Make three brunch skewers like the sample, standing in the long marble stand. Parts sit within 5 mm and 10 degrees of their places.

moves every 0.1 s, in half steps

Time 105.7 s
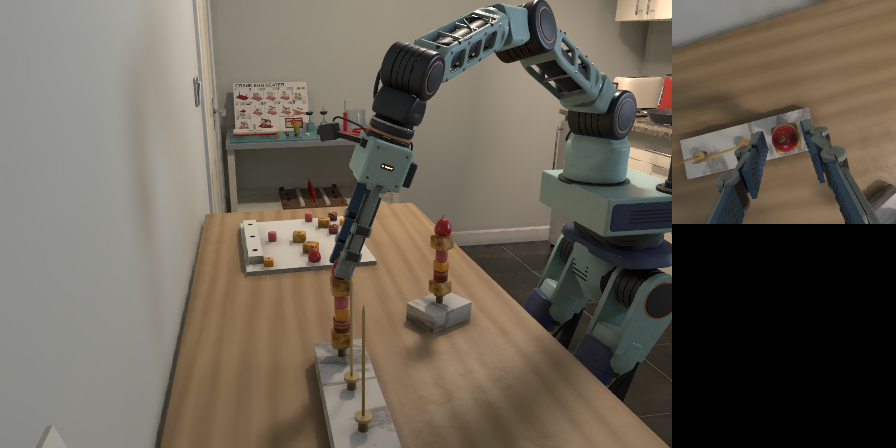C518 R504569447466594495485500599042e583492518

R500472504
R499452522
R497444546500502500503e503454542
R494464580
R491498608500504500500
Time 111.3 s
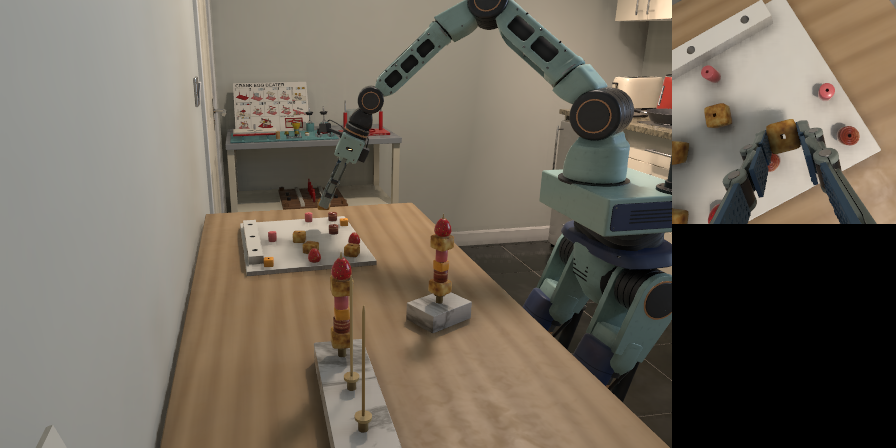C518 R491592616459591501503500600032e589476611

R509442396500490498500e519454454
R511448390500488498500
R511450390500488498500
R511450390498488500500
R511450390500490500500
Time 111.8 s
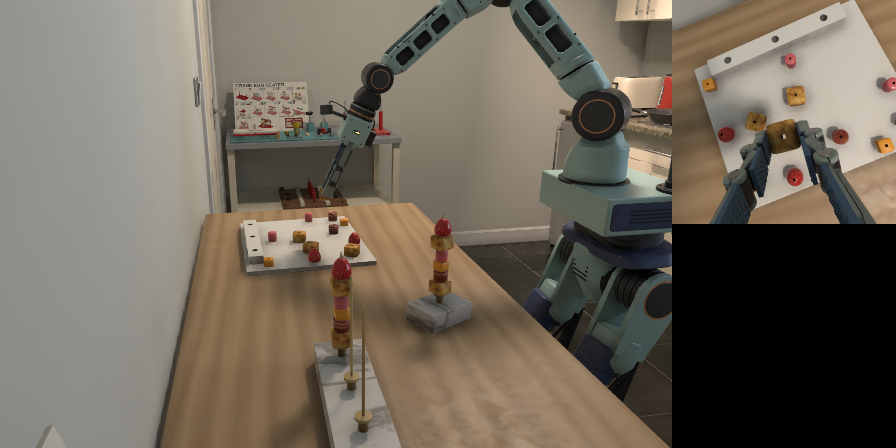C518 R494577586459591497493500600032e594464597

R509452394500490500500
R508458406500490498500
R508466422498492498500
R505474442498494500500
R503484466500496500500
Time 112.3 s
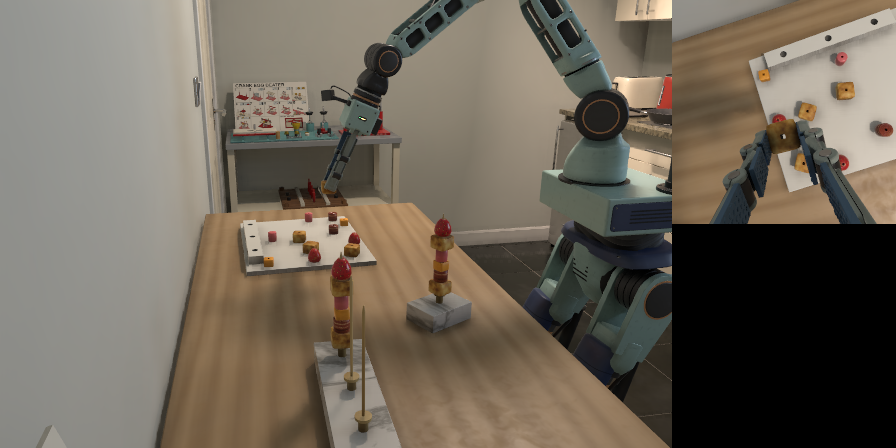C518 R496568565460591495486500599032e598459586

R500492486
hold
R500502500
hold
hold
B500503500
